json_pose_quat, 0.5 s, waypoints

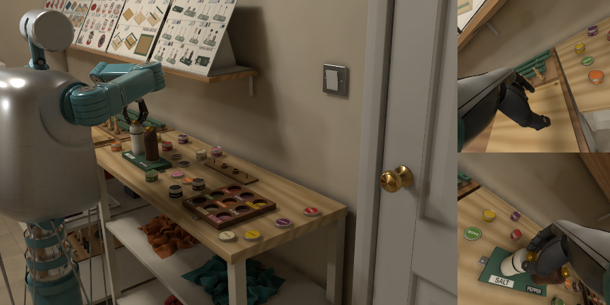R 482 72 157, 0 -1 -100, 86 -51 0, 25, tips 15 23 124, 23 61 126, 4 66 126. L 428 400 174, 1 -10 -100, -99 -10 0, 43, tips 15 -7 125, 15 -86 125, 6 -44 74. Base. Camera -679 -1354 656, 73 60 -34, 63 -78 -4
{"right": {"position": [0.482, 0.072, 0.157], "rotation": [0.002, 0.870, 0.493, -0.003], "gripper": 0.025, "thumb": [0.015, 0.023, 0.124], "index": [0.023, 0.061, 0.126], "middle": [0.004, 0.066, 0.126]}, "left": {"position": [0.428, 0.400, 0.174], "rotation": [0.033, 0.741, -0.670, 0.037], "gripper": 0.043, "thumb": [0.015, -0.007, 0.125], "index": [0.015, -0.086, 0.125], "middle": [0.006, -0.044, 0.074]}, "base": [0.000, 0.000, 0.000]}

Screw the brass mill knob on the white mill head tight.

{"right": {"position": [0.481, 0.073, 0.159], "rotation": [-0.001, 0.679, 0.734, -0.004], "gripper": 0.035, "thumb": [0.015, 0.022, 0.125], "index": [0.024, 0.072, 0.125], "middle": [0.007, 0.072, 0.126]}, "left": {"position": [0.427, 0.400, 0.174], "rotation": [0.032, 0.738, -0.673, 0.036], "middle": [0.006, -0.044, 0.075]}}
